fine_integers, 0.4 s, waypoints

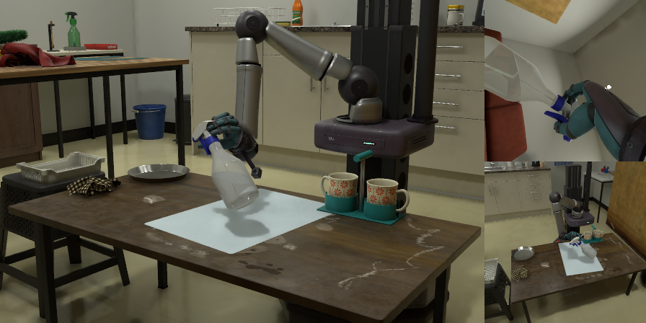R 527 -175 642, 98 -18 0, 13 70 71, 45, tips 15 16 124, 23 78 125, 7 74 126, -10 43 56, -22 42 51. Base. Camera 1644 780 916, -78 -59 -22, -60 80 0
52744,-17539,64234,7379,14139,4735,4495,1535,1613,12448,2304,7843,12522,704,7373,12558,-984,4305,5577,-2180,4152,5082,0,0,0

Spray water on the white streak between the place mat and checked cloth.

52468,-8501,64632,5180,15332,4967,3272,2275,3276,12155,2329,7512,12451,504,6373,12258,-991,4316,5542,-2142,4155,5090,-5,2,0
